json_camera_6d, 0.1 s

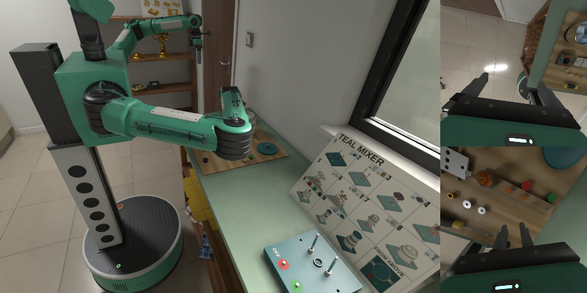R 34 -42 1025, -2 82 57, 82 34 -46, 26. L -147 -547 1375, -3 82 57, 35 54 -77, 110. Base. Camera 647, 3 -82 -57
{"right": {"position": [0.034, -0.042, 1.025], "rotation": [0.567, -0.455, 0.686, 0.823, 0.338, -0.456], "gripper": 0.026}, "left": {"position": [-0.147, -0.547, 1.375], "rotation": [0.938, -0.175, 0.300, 0.346, 0.539, -0.768], "gripper": 0.110}, "base": [0.000, 0.000, 0.000]}

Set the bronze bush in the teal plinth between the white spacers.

{"right": {"position": [0.009, -0.065, 1.068], "rotation": [0.523, -0.471, 0.710, 0.852, 0.313, -0.419], "gripper": 0.026}, "left": {"position": [-0.147, -0.547, 1.375], "rotation": [0.938, -0.175, 0.300, 0.346, 0.539, -0.768], "gripper": 0.110}, "base": [0.000, 0.000, 0.000]}
